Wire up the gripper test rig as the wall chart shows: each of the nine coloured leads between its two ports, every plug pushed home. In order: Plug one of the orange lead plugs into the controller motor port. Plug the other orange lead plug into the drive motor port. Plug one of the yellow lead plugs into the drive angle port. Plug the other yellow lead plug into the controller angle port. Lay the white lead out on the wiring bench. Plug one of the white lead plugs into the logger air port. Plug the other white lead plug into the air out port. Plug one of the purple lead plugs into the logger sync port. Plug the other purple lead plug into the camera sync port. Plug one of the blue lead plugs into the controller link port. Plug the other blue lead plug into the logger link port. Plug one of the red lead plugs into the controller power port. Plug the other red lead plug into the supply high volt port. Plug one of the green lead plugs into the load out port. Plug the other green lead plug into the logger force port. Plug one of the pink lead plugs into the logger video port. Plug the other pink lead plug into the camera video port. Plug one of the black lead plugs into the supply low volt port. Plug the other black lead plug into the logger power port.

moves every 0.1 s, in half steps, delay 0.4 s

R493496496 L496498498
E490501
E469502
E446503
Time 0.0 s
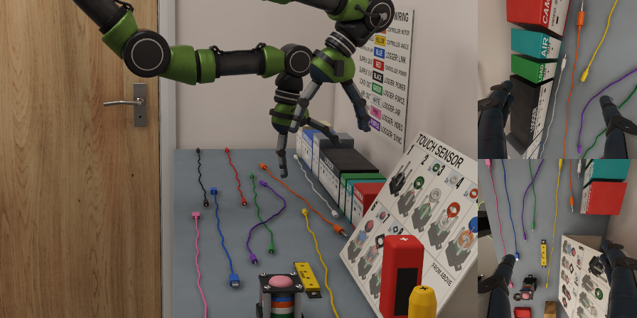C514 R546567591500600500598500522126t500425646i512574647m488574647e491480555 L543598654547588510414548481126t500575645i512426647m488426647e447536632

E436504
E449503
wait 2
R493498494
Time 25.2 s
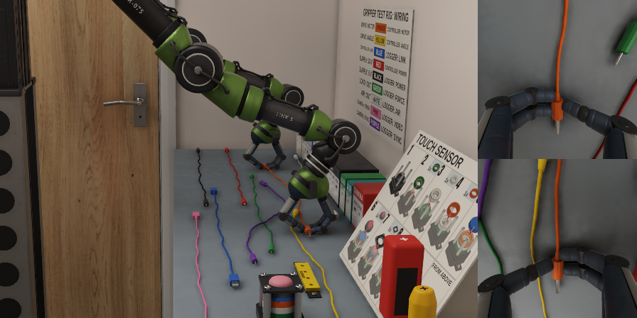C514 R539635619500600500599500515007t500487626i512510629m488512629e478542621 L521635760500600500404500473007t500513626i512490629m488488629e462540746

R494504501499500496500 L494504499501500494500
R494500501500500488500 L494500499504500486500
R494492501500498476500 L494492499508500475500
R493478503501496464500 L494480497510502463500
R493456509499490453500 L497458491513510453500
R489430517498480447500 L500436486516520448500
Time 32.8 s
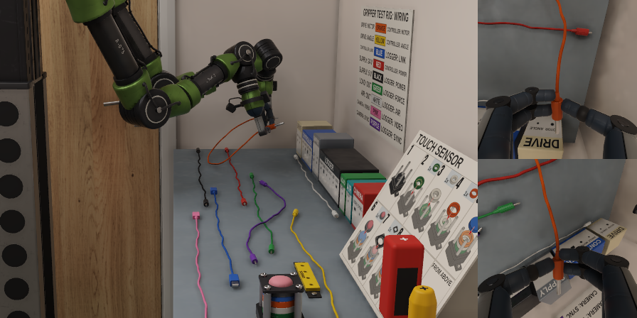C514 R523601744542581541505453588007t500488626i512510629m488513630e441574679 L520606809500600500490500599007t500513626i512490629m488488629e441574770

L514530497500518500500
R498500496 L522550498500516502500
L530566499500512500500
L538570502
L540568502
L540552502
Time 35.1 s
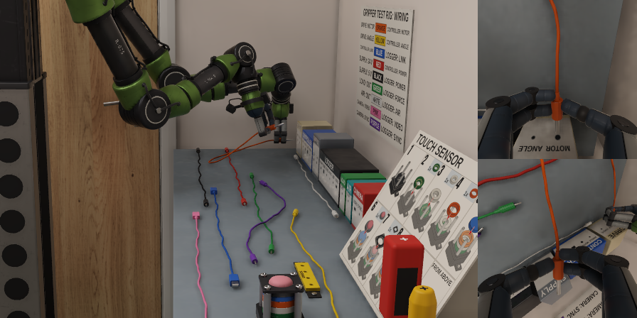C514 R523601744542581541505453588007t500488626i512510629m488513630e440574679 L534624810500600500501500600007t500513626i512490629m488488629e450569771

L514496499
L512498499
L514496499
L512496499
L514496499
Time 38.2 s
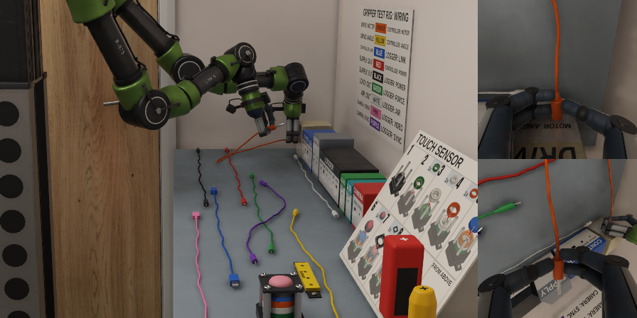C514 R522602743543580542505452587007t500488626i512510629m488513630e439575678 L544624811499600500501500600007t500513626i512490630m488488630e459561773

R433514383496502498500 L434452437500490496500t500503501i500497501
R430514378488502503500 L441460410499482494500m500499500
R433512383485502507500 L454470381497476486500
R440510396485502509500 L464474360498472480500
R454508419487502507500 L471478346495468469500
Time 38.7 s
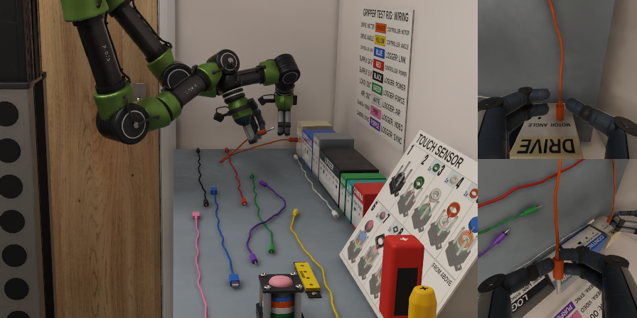C514 R513603728550574545502448585007t500488626i512510629m488513630e425582663 L534615807501600501499499600022t500520630i512481631m488481630e450569770

R465506444491502505500 L474480341492466463500
R479504468 L474482339486466458500
L476482341480468458500
L478484353478472462500
L481486371477476466500
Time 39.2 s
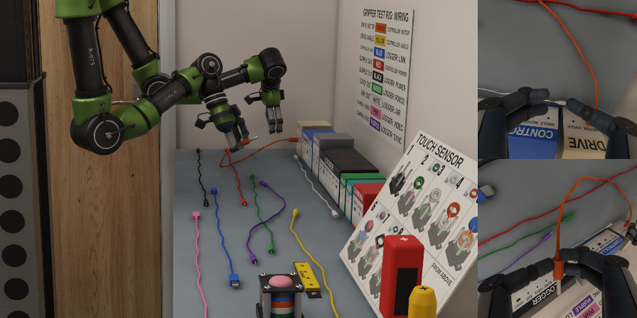C514 R503605709547580538505455589007t500488626i512510629m488513630e415585654 L527610784514599500483502599022t500520630i512481631m488481630e440575762

R498498500498500500500 L486488400480482474500
L489492429484488482500
L492494459
hold
hold
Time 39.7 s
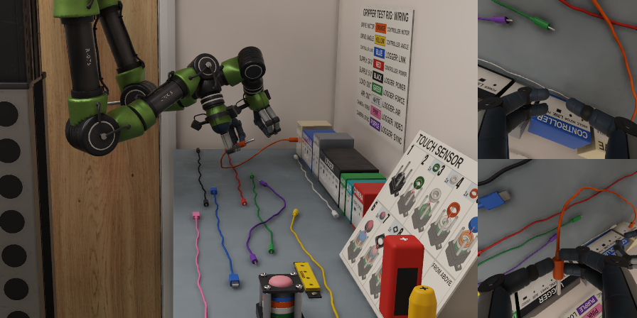C514 R501606706546581537506456590007t500488626i512510629m488513630e413585652 L524607754540591494467521592022t500520630i512481631m488481630e428580754

hold
hold
hold
hold
R498500500
L500498502
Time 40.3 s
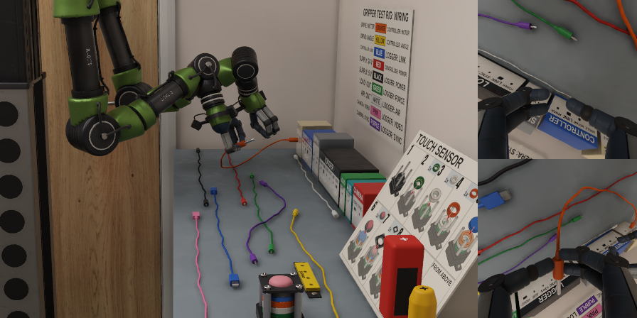C514 R501606706546581536506457590007t500488626i512510629m488513630e413585652 L523606747545589490464528589022t500520630i512481631m488481630e424581753

hold
hold
L498500500
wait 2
B500505505
B501517518
B501530534
B501538543
B500537541
B501526528
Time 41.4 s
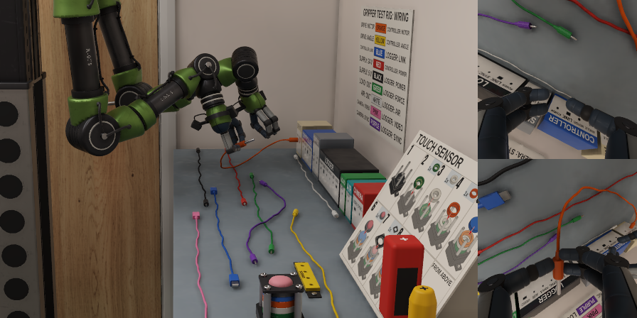C514 R501606708546581537505456590007t500488626i512510629m488513630e414585656 L522606750545589491463527589022t500520630i512481631m488481630e423581757

B501513514
L501492480502500499500 B502514516
R503500480 B504526530
L500500502 B506537541
B506538541
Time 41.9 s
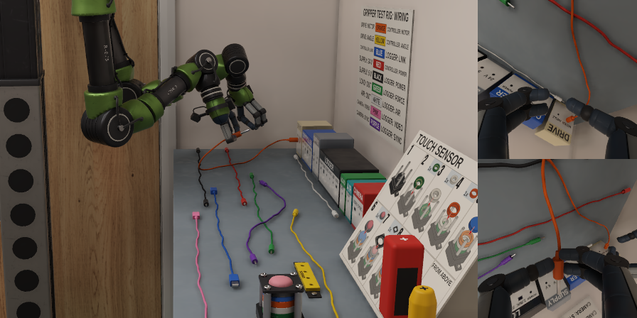C514 R497606741541581541494458590007t500488626i512510629m488513630e418585674 L514607785546589496453529583022t500520630i512481631m488481630e415581775

B505529530
B502513514
hold
hold
hold
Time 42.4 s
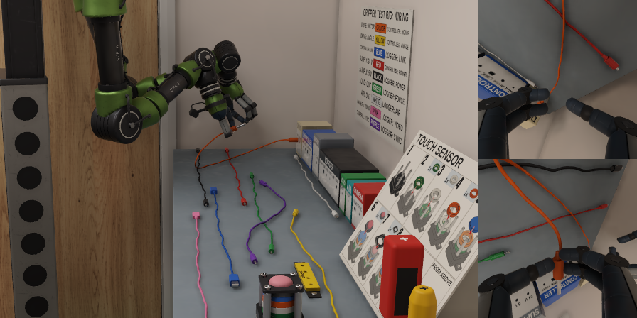C514 R494606765536581546484457589007t500488626i512510629m488513630e422585692 L505606810547588502444528578022t500520630i512481631m488481630e407581792

hold
hold
hold
hold
hold
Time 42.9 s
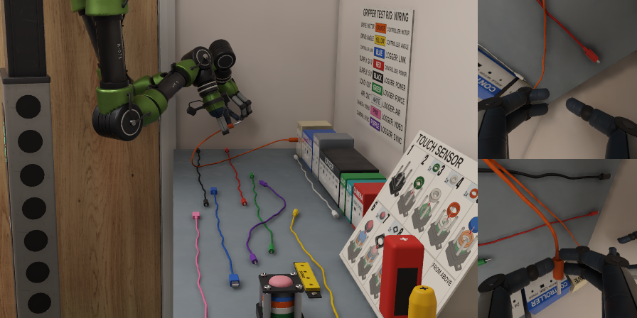C514 R492606769535581548482456588007t500488626i512510629m488513630e421585695 L502605814547588503443527577022t500520630i512481631m488481630e405581796

hold
hold
hold
hold
hold
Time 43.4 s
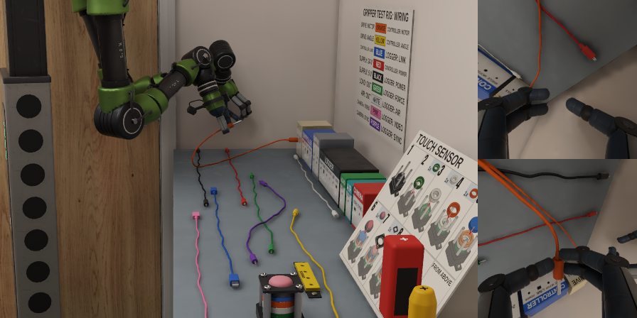C514 R492606772535581547482457588007t500488626i512510629m488513630e422585696 L502606817547588503442528577022t500520630i512481631m488481630e405581796

R511498500501498503500
R527498502500496504500
R558498505501492509500
R584500511499490515500
R615500514496486522500
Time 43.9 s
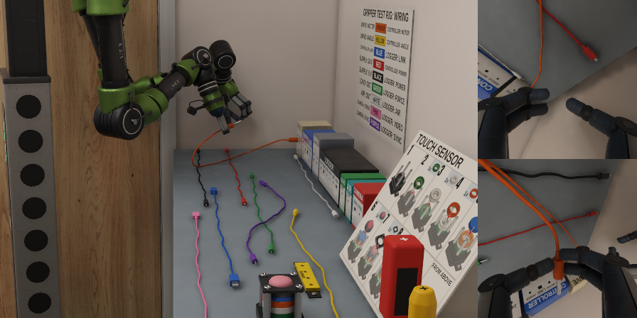C514 R492606771535581547482457588007t500488626i512510629m488513630e422585696 L502606817547588503442528577022t500520630i512481631m488481630e405581796

R631502516492484527500
R631512516489484530500
R617526513484486530500
R595546508482490530500
R574560507483494528500
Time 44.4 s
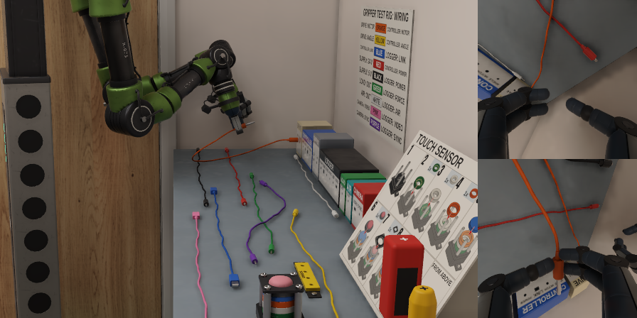C514 R504606773527583548480456587007t500488626i512510629m488513630e430584703 L502606817547588503442528577022t500520630i512481631m488481630e405581796

R558566505485496522500
R550564504487500517500
R542550503492500510500
R535536503
R527520502497500501500
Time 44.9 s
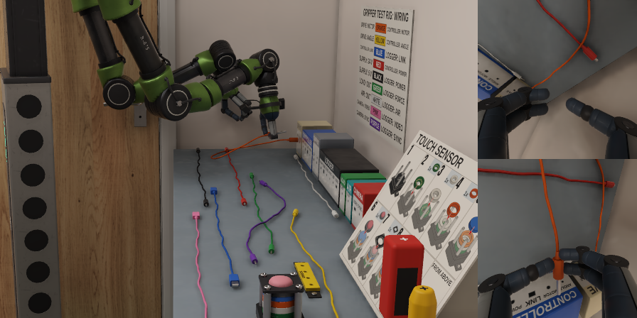C514 R526613776504591541481460590007t500488626i512510629m488513630e453574718 L502606817547588503442528577022t500520630i512481631m488481630e405582796

R519510501
hold
hold
hold
hold
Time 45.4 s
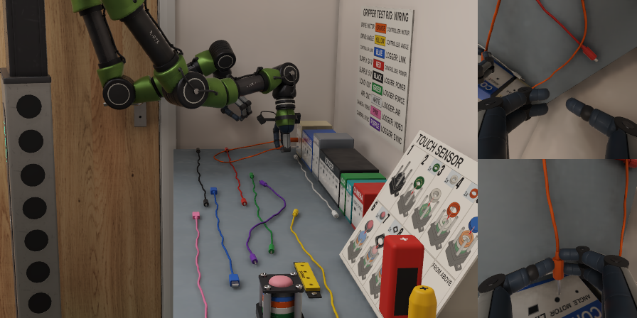C514 R534624776496593536484464592007t500488626i512510629m488513630e463568723 L502606817547588503442528577022t500520630i512481631m488481630e405582796

hold
R503498499
R505498498
R510498497
R511498498
R513498499
R515498501
